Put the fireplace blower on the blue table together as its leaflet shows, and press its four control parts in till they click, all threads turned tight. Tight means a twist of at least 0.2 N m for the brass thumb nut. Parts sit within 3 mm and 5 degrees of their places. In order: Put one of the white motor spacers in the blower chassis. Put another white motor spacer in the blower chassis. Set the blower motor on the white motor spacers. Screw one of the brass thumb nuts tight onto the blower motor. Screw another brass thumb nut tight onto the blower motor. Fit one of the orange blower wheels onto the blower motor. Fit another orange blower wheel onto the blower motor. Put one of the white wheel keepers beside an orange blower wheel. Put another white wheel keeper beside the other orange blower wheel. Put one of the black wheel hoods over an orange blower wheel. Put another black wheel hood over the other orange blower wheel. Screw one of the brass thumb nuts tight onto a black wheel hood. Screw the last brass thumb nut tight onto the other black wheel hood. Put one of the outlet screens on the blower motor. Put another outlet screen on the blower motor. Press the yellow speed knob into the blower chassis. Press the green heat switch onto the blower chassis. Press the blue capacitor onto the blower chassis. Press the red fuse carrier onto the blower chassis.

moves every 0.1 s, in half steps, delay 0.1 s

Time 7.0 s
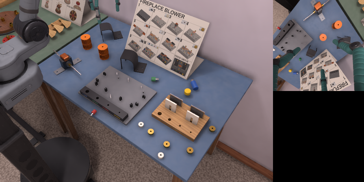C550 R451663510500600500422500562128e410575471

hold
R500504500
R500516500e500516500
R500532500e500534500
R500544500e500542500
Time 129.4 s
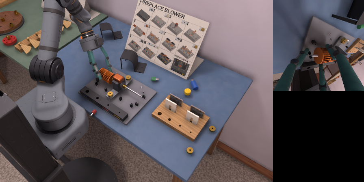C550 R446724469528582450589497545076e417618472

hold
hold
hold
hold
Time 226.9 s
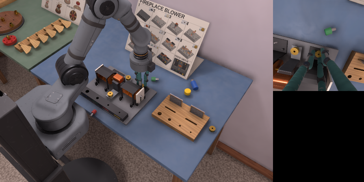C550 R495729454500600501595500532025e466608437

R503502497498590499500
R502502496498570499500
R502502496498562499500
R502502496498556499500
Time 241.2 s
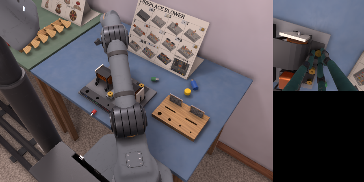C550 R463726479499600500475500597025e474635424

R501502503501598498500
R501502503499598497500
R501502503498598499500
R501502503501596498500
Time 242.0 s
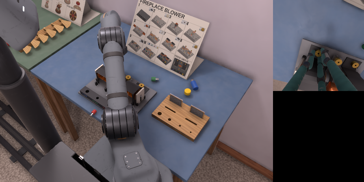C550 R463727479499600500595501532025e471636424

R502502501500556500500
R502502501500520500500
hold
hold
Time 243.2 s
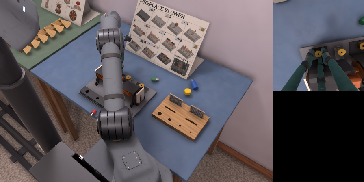C550 R463726479499600500599501489031e470637423

R499488502500408500500
R502492501500388500500
R501494498502384501500
R500496500502386501500
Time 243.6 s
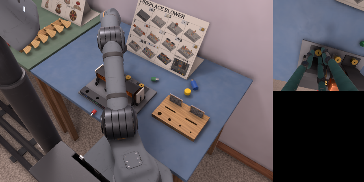C550 R463724479500600500589500546031e471636423

R500498500500386500500
R499500502499386502500
R500500500499384502500
R500500500501384503500
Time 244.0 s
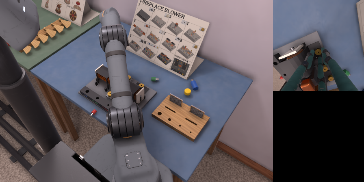C550 R463723479500600500532500595031e473635424

R500500500501386503500
R500500500500386500500
R500500500500386500500
R500500500499386502500
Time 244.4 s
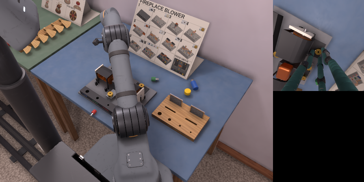C550 R463723479500600500438500579031e475635424

R500500500499386502500
R500500500501384503500
R500500500502384501500
R501500498500386500500
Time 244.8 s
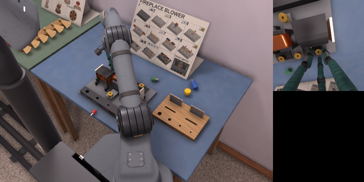C550 R463723479499600500400499502031e477635424

R500500500500386500500
R500502500499386502500
R500500500499384502500
R500500500500384500500
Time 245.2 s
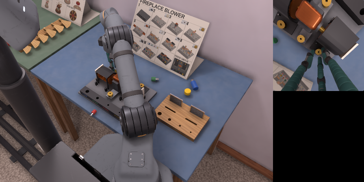C550 R463723479500600500434500425031e478636424

R500500500502386501500
R500500500500386500500
R502500501500386500500
R500504500500384500500
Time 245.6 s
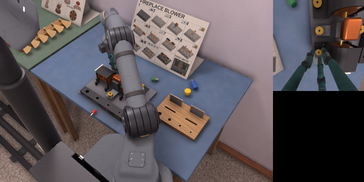C550 R463723479500600500516500401031e479637424

R500508500499392502500
R498514499499434502500
R500518500500478500490
R501512498
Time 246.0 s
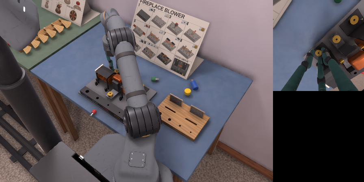C550 R463724479499600499576500435031e479638424

hold
hold
hold
hold
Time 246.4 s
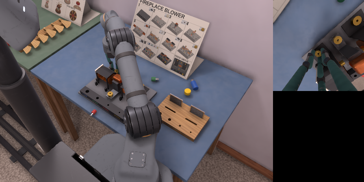C550 R463727479500600499578500438025e479639425

R502500501500508500494
R502500501500550500500
R502500501500594500500
R502500501501612498500
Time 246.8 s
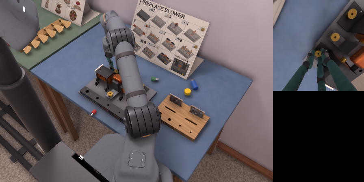C550 R463727479499600500567500426025e479639425

R502500501499616497500
R502500501498616499500
R502500501500616500500
R502500501501616498500
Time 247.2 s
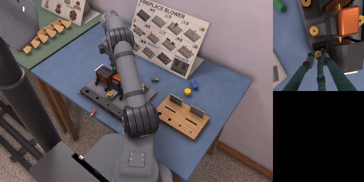C550 R463727479499600500476499403025e478638425

R502500501499616497500
R502500501498616499500
R504500502500616500500
R502500501500616500500
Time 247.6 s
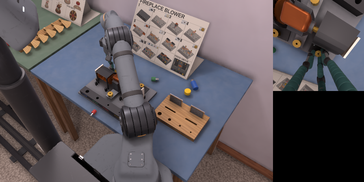C550 R463727479499600500410499457025e477637425

R502500501498618499500
R502500501499616497500
R502500501499616497500
R503500499500616500500
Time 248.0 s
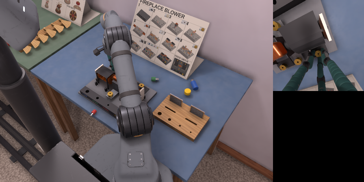C550 R463727479499600500410500543025e476636425

R503500499500616500500e487492499
R502500501499616497500
R502500501499616497500
R502500501499616497500
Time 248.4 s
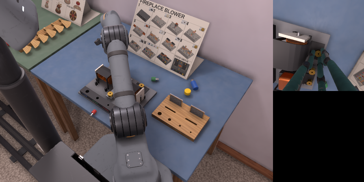C550 R463727479499600500466500594025e474636424

R502500501498616499500
R500500500499616497500
R500500500499616497500
R500500500501616498500
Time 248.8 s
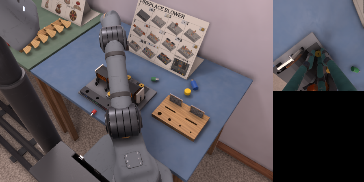C550 R463727479499600500552501585025e472636424

R500500500499616497500
R500500500498610499500
R500500500500602500500
R500500500500570500500e488510497
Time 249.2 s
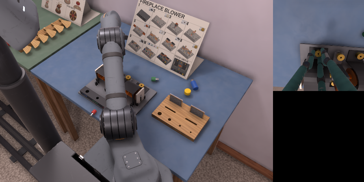C550 R463727479499600500600501506025e471637423

R500500500498528499500
hold
R502500501500500500500
hold
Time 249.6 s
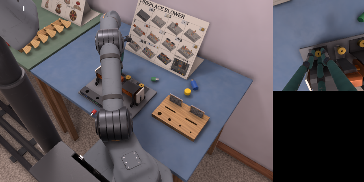C550 R463727479499600500599501484025e469638423

R500500500500500500510
R500500500500500500506
hold
hold
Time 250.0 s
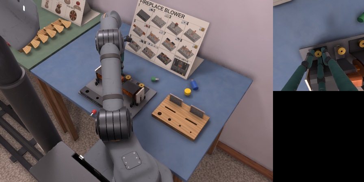C550 R463727479499600500599501484031e469638423

hold
R499496502
R499492502500498500500
R500490500500466500500
R501490498500418500500
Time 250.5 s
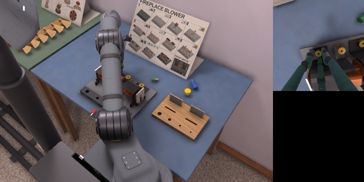C550 R463726479499600500599501484031e469638423

R501490498502392501500
R500492500502386501500
R499494502500384500500
R500498500499384502500
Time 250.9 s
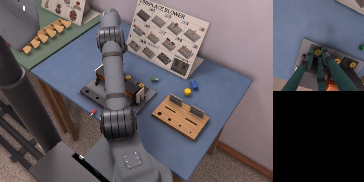C550 R463724479500600500584500554031e471635423

R500500500499386502500
R500500500502386501500
R500500500502386501500
R500500500499386502500
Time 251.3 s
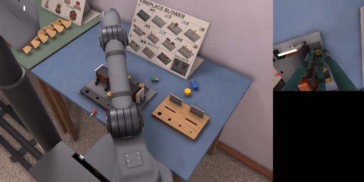C550 R463724479500600500512500599031e473634423

R500500500499384502500
R500500500499384502500
R500500500502386501500
R500500500502386501500
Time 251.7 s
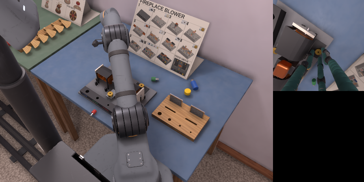C550 R463724479500600500439500579031e475635424

R500500500499386502500
R500500500499386502500
R500502500500386500500
R500500500500384500500
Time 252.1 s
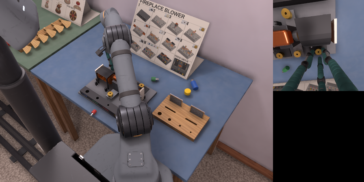C550 R463723479499600500400499493031e477635424

R500500500500384500500
R502500501499386502500
R501500498499386502500
R501500498502386501500
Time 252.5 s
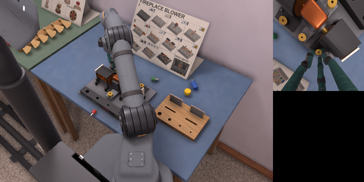C550 R463724479500600500442500419031e478636424

R498500499502384501500
R500500500500384500500
R500502500500386500500
R500506500500388500500
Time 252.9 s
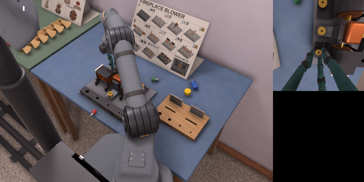C550 R463724479500600500526500403031e479636424

R502512501500420500500
R500518500500466500490
R500514500
R500506500
